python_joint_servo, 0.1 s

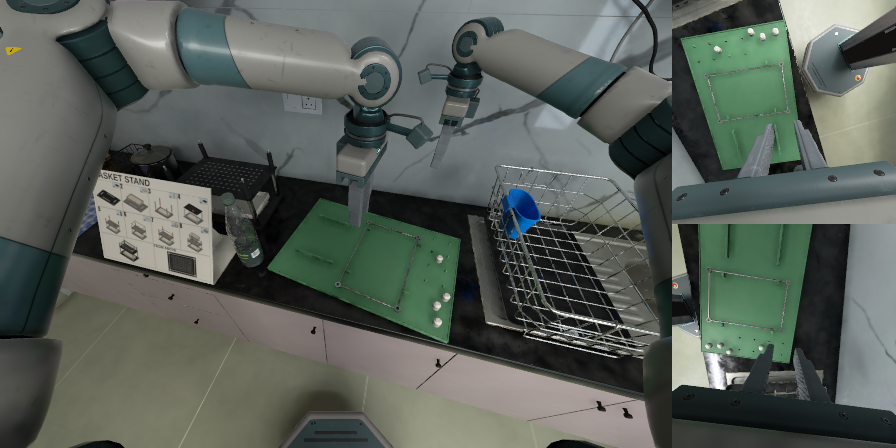R joints 99 35 -86 73 94 -100 -27, 718 -281 1171, 0 0 -100, 91 -41 0, 34. L joints 111 11 -97 104 109 -83 -24, 505 -53 1172, 0 0 -100, -91 42 0, 34. Torso joints 798. Base. Head 0 46. Camera 136 -6 1524, 69 0 -72, 0 -100 0
right.servo_j([1.719, 0.610, -1.503, 1.281, 1.638, -1.750, -0.464])
right.gripper.move(0.034)
left.servo_j([1.938, 0.189, -1.687, 1.807, 1.905, -1.444, -0.424])
left.gripper.move(0.034)
torso.move(0.798)
base.move(0.000, 0.000, 0.000)
head.move(-0.001, 0.801)

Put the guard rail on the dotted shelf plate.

right.servo_j([1.720, 0.606, -1.504, 1.279, 1.637, -1.751, -0.462])
left.servo_j([1.937, 0.195, -1.687, 1.810, 1.904, -1.442, -0.426])
base.move(-0.004, -0.012, 0.005)
head.move(-0.003, 0.801)
